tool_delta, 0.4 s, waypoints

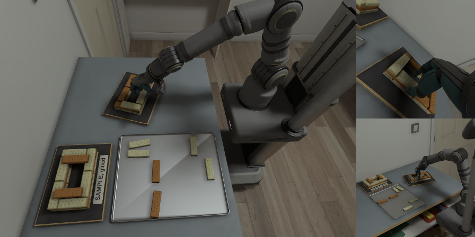R -106 573 479, -2 100 0, -97 -2 23, 18, tips 12 18 104, 13 61 105, 6 36 59. Base. Camera 631, 5 83 55, 100 -6 0

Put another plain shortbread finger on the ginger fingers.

R546467462501500495501t499500500i500499500m500501503
